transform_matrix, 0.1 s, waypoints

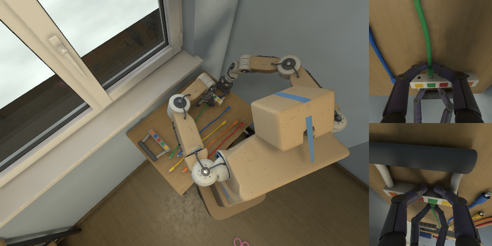R 500 -42 21, -1 41 -91, -91 -37 -15, 13, tips 0 -15 146, 0 14 147. L 458 37 25, 9 -21 -97, 92 40 0, 5, tips 0 10 146, 0 -12 146. Base. Camera -35 371 1061, 38 -13 -92, -37 -93 -2
right matrix: 0.404 -0.914 -0.015 0.500 -0.831 -0.374 0.411 -0.042 -0.381 -0.154 -0.912 0.021; gripper: 0.013; thumb: 0.000 -0.015 0.146; index: 0.000 0.014 0.147
left matrix: -0.386 0.918 0.094 0.458 0.893 0.398 -0.213 0.037 -0.233 0.001 -0.973 0.025; gripper: 0.005; thumb: 0.000 0.010 0.146; index: 0.000 -0.012 0.146
base: 0.000 0.000 0.000

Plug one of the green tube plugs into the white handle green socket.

right matrix: 0.401 -0.916 -0.020 0.496 -0.831 -0.373 0.414 -0.034 -0.386 -0.150 -0.910 0.021; gripper: 0.012; index: 0.000 0.015 0.147
left matrix: -0.387 0.917 0.096 0.466 0.892 0.399 -0.213 0.023 -0.234 0.003 -0.972 0.024; gripper: 0.000; thumb: 0.000 -0.011 0.134; index: 0.000 0.020 0.128
base: 0.000 0.000 -0.001
